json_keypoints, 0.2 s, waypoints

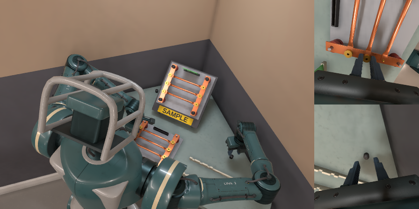R 488 -382 60, 1 0 -100, 59 -81 1, 36. L 351 91 68, 0 0 -100, -100 -2 0, 19. Base. Camera -228 -315 1178, 56 28 -78, 47 -88 2
{"right": {"points": [486.2, -382.6, 179.6, 471.4, -359.7, 59.5, 504.2, -404.9, 59.8]}, "left": {"points": [349.9, 90.2, 188.1, 331.2, 90.1, 68.0, 369.8, 91.0, 68.2]}, "base": [0.0, 0.0, 0.000]}

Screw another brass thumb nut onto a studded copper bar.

{"right": {"points": [486.9, -383.4, 178.7, 472.3, -360.2, 58.6, 504.5, -405.8, 58.8]}, "left": {"points": [349.1, 89.6, 187.0, 344.0, 97.4, 67.0, 356.0, 81.5, 67.1]}, "base": [0.4, -0.1, 0.000]}
